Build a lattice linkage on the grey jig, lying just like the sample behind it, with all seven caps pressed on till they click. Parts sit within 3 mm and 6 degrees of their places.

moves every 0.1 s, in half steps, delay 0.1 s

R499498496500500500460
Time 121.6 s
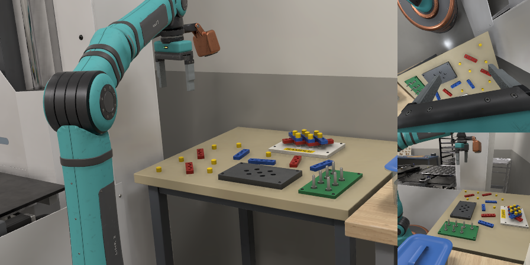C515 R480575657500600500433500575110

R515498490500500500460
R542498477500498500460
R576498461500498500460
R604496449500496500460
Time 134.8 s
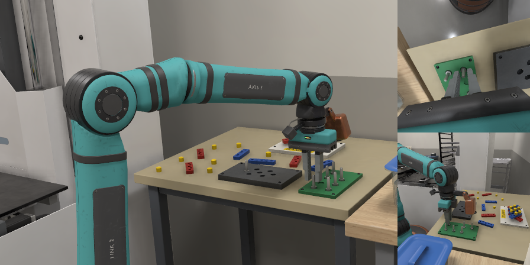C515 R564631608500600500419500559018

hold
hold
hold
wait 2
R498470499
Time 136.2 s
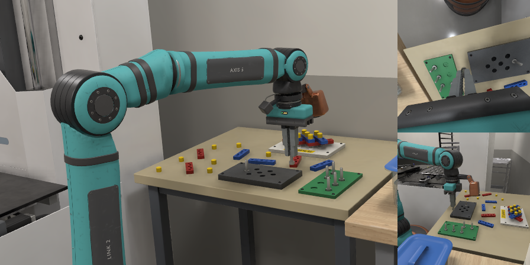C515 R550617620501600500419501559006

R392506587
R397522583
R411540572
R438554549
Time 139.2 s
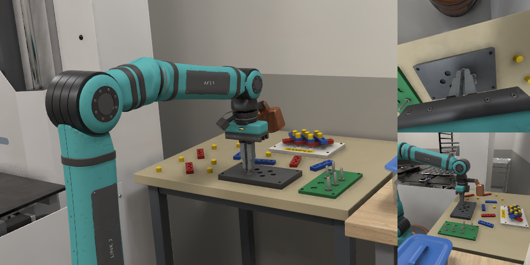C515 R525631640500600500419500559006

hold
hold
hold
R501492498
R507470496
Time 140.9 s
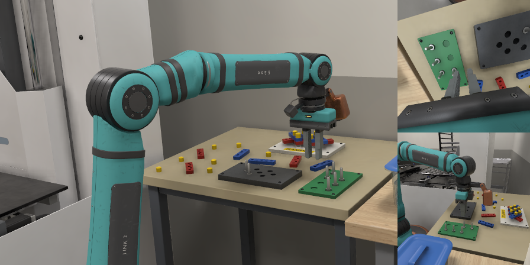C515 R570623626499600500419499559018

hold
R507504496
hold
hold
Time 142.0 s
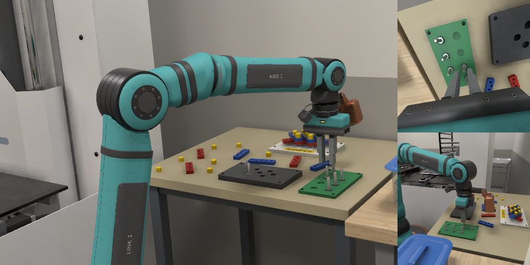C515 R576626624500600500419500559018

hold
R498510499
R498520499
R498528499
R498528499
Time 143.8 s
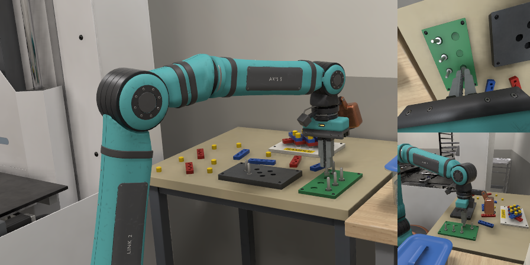C515 R575627624500600500419500559006

R411434549
R392456558
R380478563
R377492567
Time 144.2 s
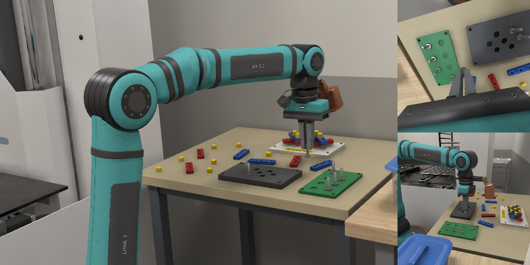C515 R562617632501600499419501559006

R376498568
R377506567
R384522562
R397540554
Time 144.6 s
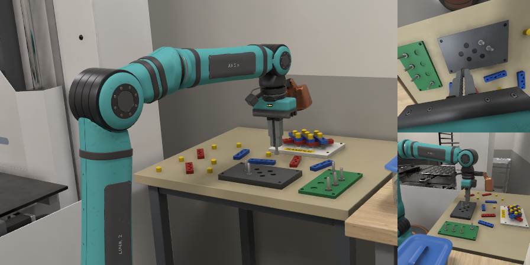C515 R543617643501600499419501559006

R429554538
R461556520
R486542506
R496524501
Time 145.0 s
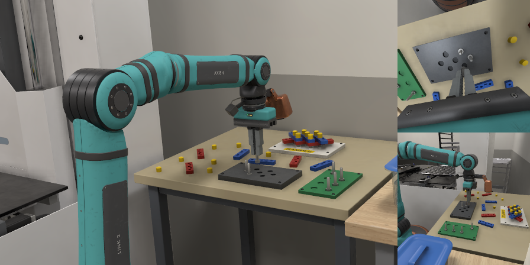C515 R532625649500600499419501559006

hold
hold
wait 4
R501498496
hold
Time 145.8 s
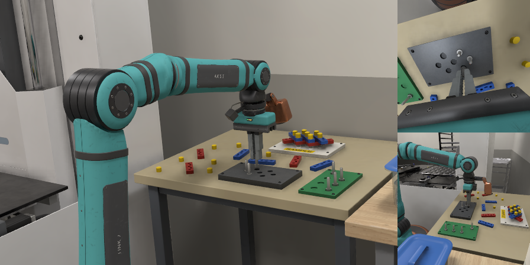C515 R531627649500600500419500559006

hold
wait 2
R498502499
R498508499
R498516499
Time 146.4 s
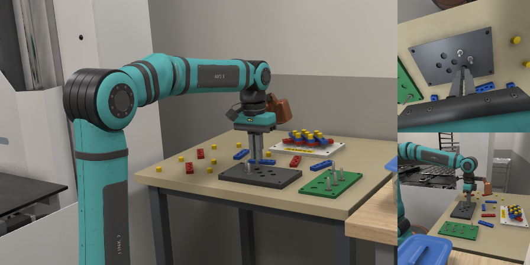C515 R532627649500600500419500559006

R499518498
R499514498
hold
R499502498
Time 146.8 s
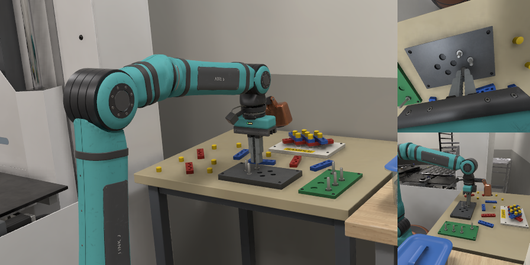C515 R531630649500600500419500559006

hold
hold
R499498498500500500512
hold
hold
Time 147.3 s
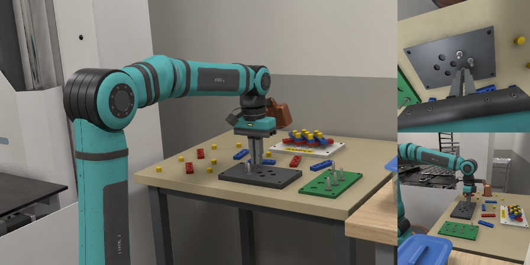C515 R531630649500600500419500559012

hold
R503482497
R512456495
R537442486
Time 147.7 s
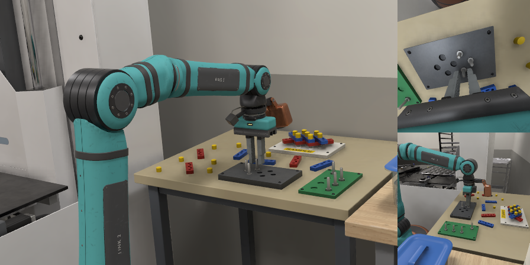C515 R532630649500600500419500559018

R576446474
R611464461
R632482455
R639492450
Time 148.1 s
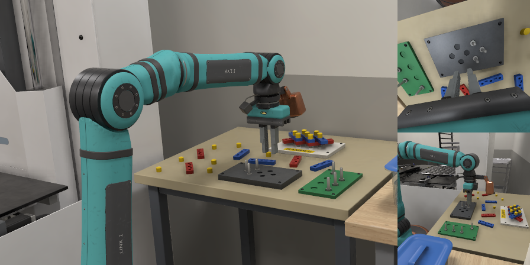C515 R544622645500600500419500559018

R639496450
R639500450
R637504452
R621512456
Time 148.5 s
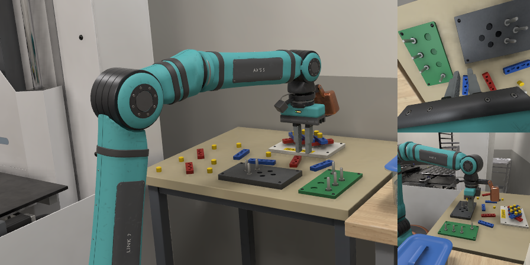C515 R566622637499600500419500559018

R595522465
R563524476
R532516489
hold
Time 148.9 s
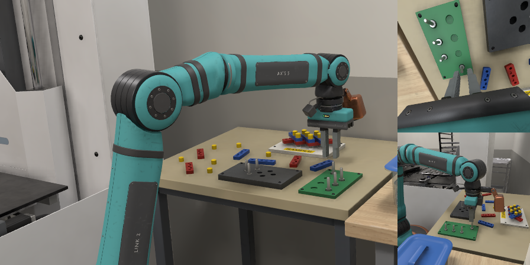C515 R581625632499600500419500559018

hold
hold
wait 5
R496510501
R496522501
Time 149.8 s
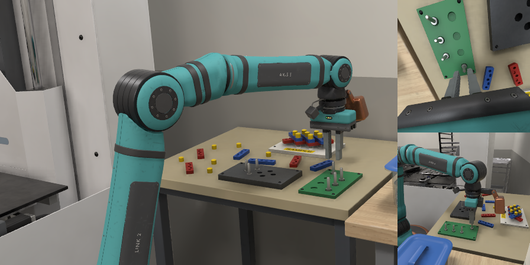C515 R582626632500600500419500559018

R496530501
R498528499
R498518499
hold
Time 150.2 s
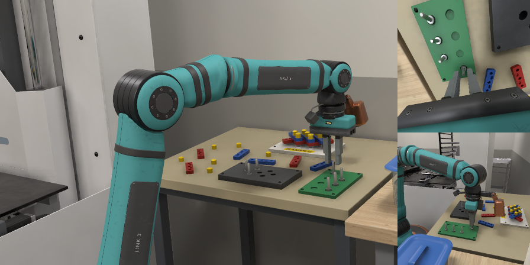C515 R581630632500600500419500559018

hold
R498498499502500501482
hold
hold
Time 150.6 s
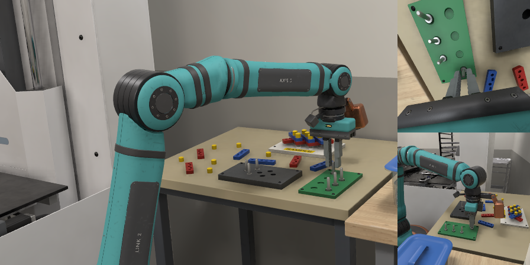C515 R581631632500600500419500559007

hold
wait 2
R496470499
R492442500
R465418505
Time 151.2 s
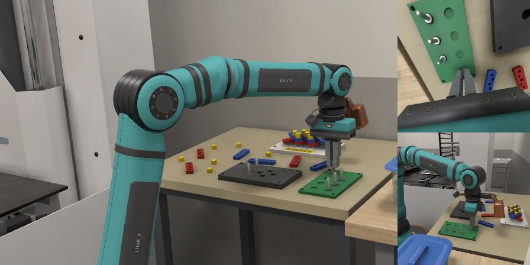C515 R581631632499600500419499559006

R435416510
R401434517
R379456522
R367478522
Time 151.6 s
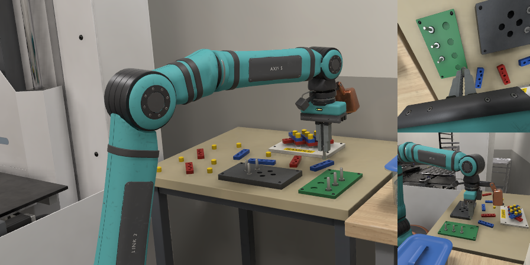C515 R574619634500600500419500559006

R364490525
R362498525
R364506525
R371522521
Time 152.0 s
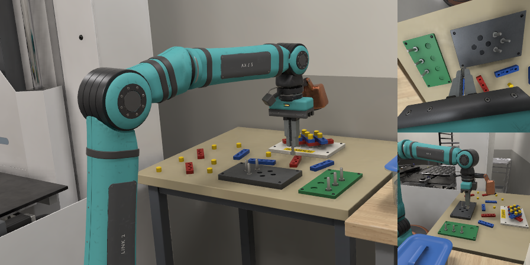C515 R553616638500600500419500559006

R389540518
R421554513
R457556506
R483542501
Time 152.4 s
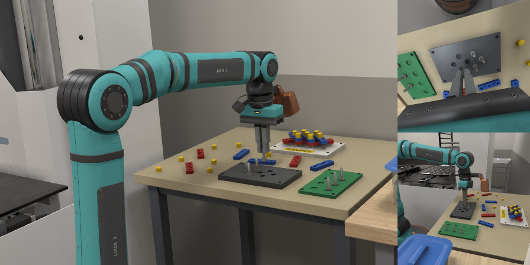C515 R534621641500600500419500559006

hold
hold
hold
hold
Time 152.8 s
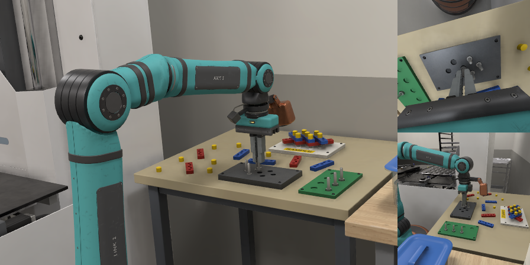C515 R532627641500600500419499559006

R499504498
R501510498
R501516498
R500518500
R498514499
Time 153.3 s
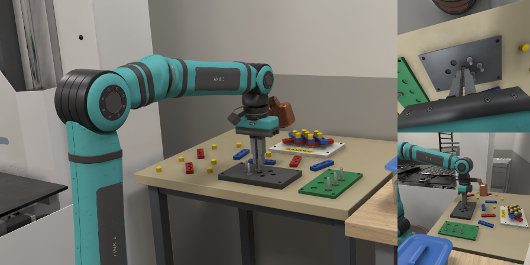C515 R533629641500600500419499559006

hold
hold
hold
R499498498500500500512
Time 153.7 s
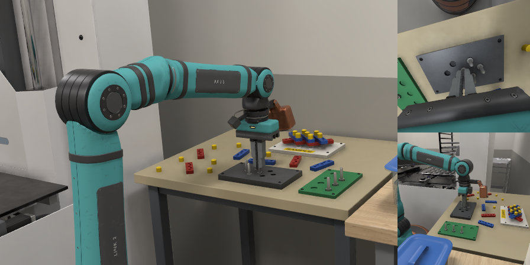C515 R532630641500600500419500559006

hold
hold
hold
R501494498
R508470494
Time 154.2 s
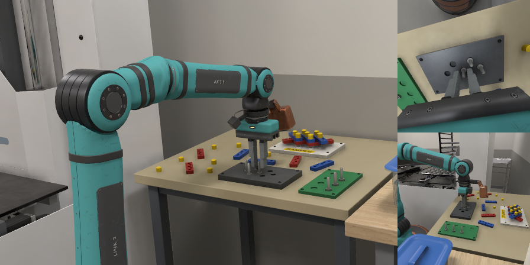C515 R532631641500600500419500559018

R519446485
R550440462
R584452439
R610474421
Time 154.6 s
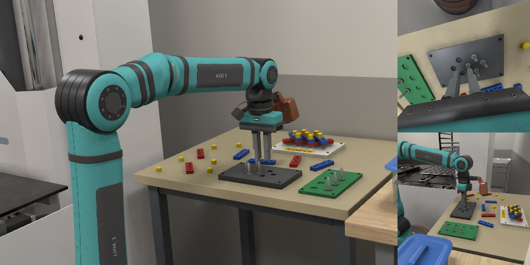C515 R537624638500600500419500559018

R623488413
R625494411
R624498409
R623502411
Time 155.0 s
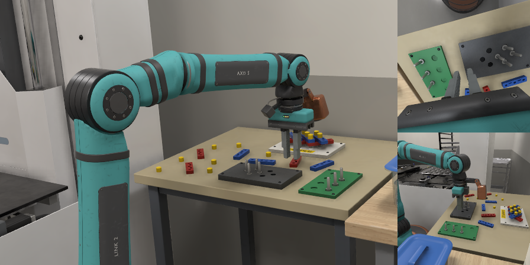C515 R556621625499600501419499559018

R618508415
R598518428499500498500
R572526446
R542522468
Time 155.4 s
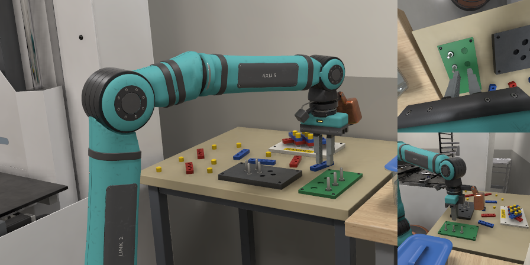C515 R574623613499600501419499559018

hold
hold
hold
hold
R498510499
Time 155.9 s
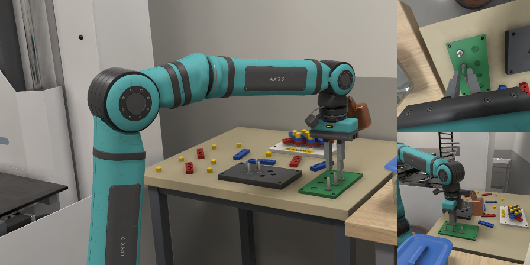C515 R578626610500600500419500559018

R499522498
R499530498
R499528498
R498520499
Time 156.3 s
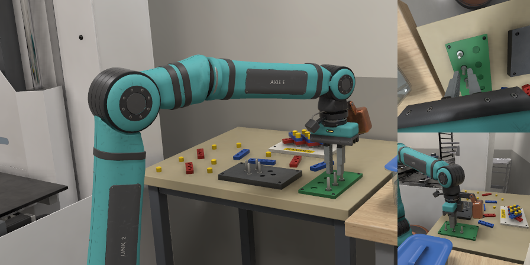C515 R578629610500600500419500559018

hold
hold
R498498499500500500482
hold
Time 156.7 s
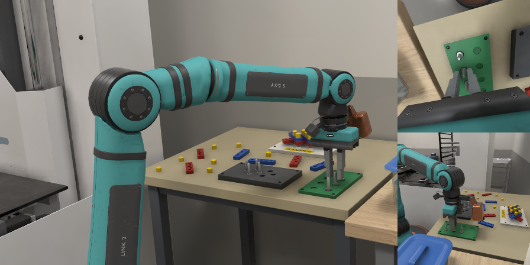C515 R578631610500600500419500559018

hold
hold
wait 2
R496468501
R491440504
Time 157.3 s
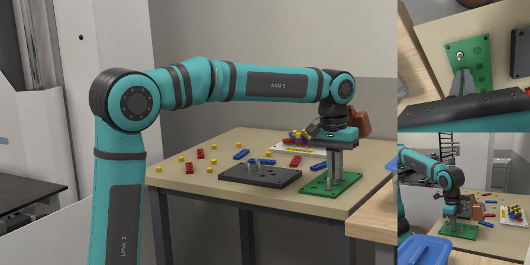C515 R578631610500600500419500559006

R468418516
R439418530
R410436547
R390458556
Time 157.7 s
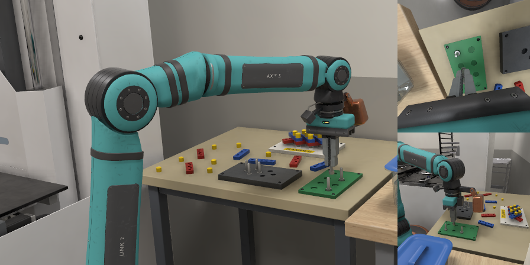C515 R575622612500600500419500559006

R380480563
R375492564
R375498566
R375504564
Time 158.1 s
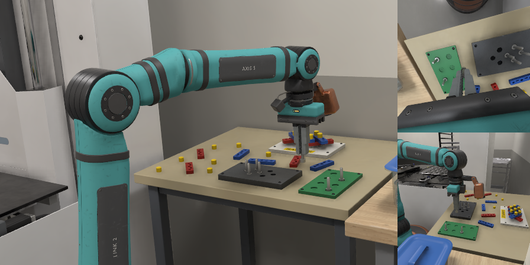C515 R557617621500600500419501559006

R385522561
R398540552
R429554536
R459558519
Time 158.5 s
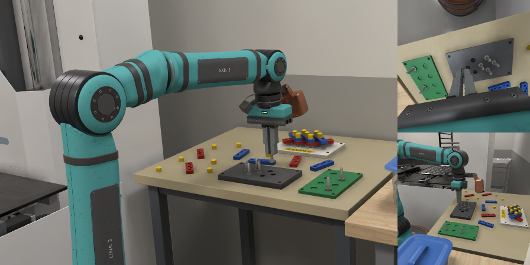C515 R538619631501600500419501559006

R483542508
R496524501
hold
hold
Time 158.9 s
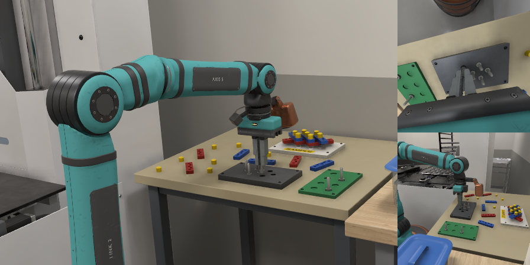C515 R533627634500600500419500559006

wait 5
R501498498
hold
hold
R499504498
R499510498
R499516498
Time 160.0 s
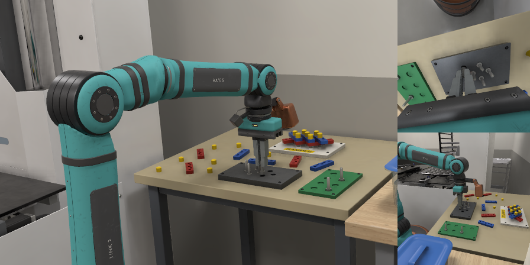C515 R534628634500600500419500559006

R500518500
hold
R498506499
hold
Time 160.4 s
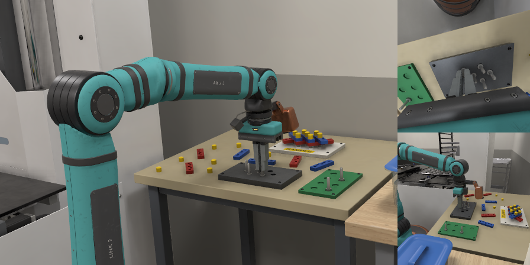C515 R534630634500600500419500559006

R499500498
hold
hold
R499500498500500500512
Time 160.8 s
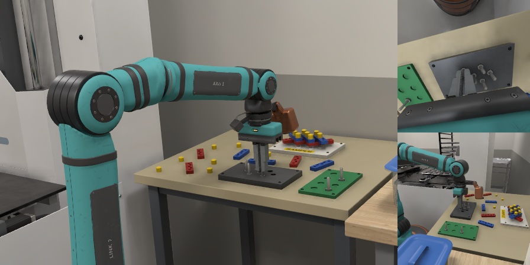C515 R534631634500600500419500559006

hold
hold
hold
R503482497
R506456493
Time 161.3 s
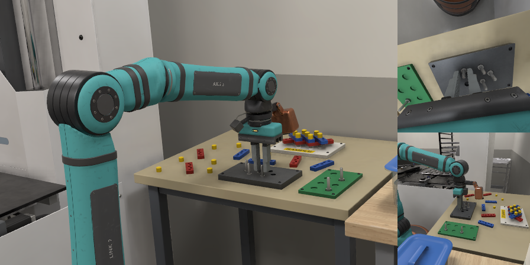C515 R534631634500600500419500559018

R526442476
R556444451
R583462428
R602478415
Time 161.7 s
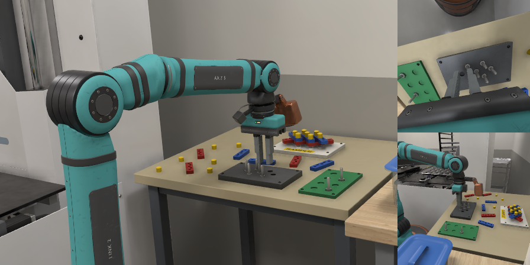C515 R537624631500600500419500559018

R606490408
R608496406
R608500406
R605504410
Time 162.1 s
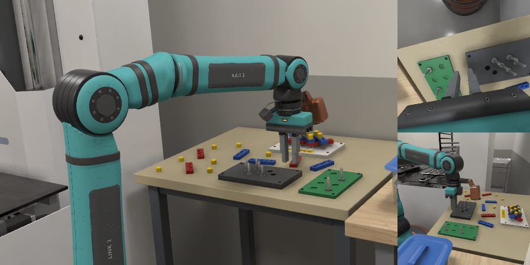C515 R553622617499600501419499559018

R592514420
R572522437
R548524457
hold
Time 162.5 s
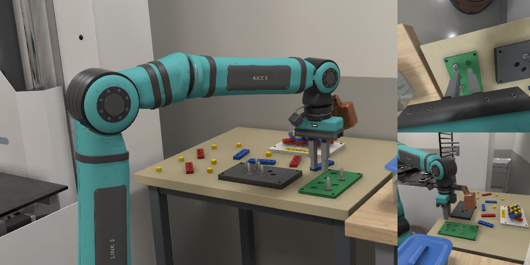C515 R569624605499600501419499559018

hold
hold
hold
R498498499
hold
